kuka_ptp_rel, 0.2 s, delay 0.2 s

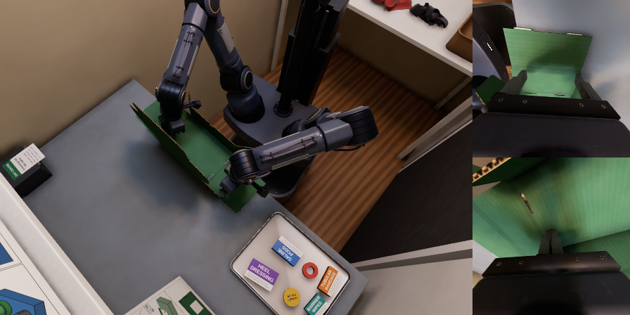R joints -9 5 1 106 -29 66 47, 412 -247 16, 16 -10 -98, 46 89 -2, 2. L joints -8 27 24 85 -19 77 -64, 450 54 34, -3 -18 -98, 98 -17 0, 98. Torso joints 255. Base. Camera 710 237 947, -34 -23 -91, -56 83 0

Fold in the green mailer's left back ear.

R: GRIP(0.0)
L: PTP_REL {A1 -1.28, A2 0.36, A3 0.73, A4 0.40, A5 -0.86, A6 -0.18, A7 -1.35}
L: GRIP(73.1)
